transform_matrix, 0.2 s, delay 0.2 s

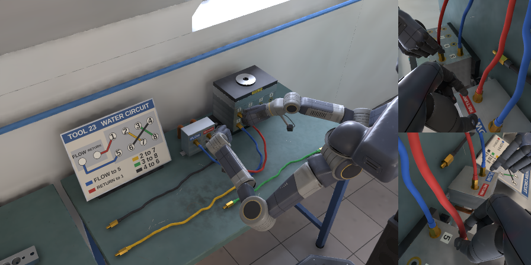R 647 73 115, 81 -7 -58, 1 99 -12, 0, tips 16 37 124, 16 57 125, 7 45 63, -10 42 56, -22 41 51. L 616 276 121, 81 7 -58, 0 99 12, 19, tips 15 -23 124, 15 -70 125, 6 -44 74, -10 -40 66, -22 -39 60. Base. Camera -323 1006 1220, 61 -43 -67, -58 -82 0
right matrix: -0.585 0.005 0.811 0.647 -0.092 0.993 -0.073 0.073 -0.806 -0.117 -0.580 0.115; gripper: 0.000; thumb: 0.016 0.037 0.124; index: 0.016 0.057 0.125; middle: 0.007 0.045 0.063; ring: -0.010 0.042 0.056; little: -0.022 0.041 0.051
left matrix: -0.582 0.005 0.813 0.616 0.100 0.993 0.066 0.276 -0.807 0.120 -0.578 0.121; gripper: 0.019; thumb: 0.015 -0.023 0.124; index: 0.015 -0.070 0.125; middle: 0.006 -0.044 0.074; ring: -0.010 -0.040 0.066; little: -0.022 -0.039 0.060
base: 0.000 0.000 0.000

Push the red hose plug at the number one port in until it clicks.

right matrix: -0.583 0.006 0.812 0.641 -0.092 0.993 -0.073 0.073 -0.807 -0.117 -0.579 0.117; gripper: 0.018; thumb: 0.015 0.023 0.125; index: 0.015 0.072 0.126; middle: 0.007 0.043 0.074; ring: -0.010 0.041 0.065; little: -0.022 0.040 0.057
left matrix: -0.581 0.005 0.814 0.615 0.100 0.993 0.066 0.276 -0.808 0.120 -0.577 0.121; index: 0.015 -0.071 0.125; middle: 0.006 -0.043 0.074; little: -0.021 -0.039 0.060
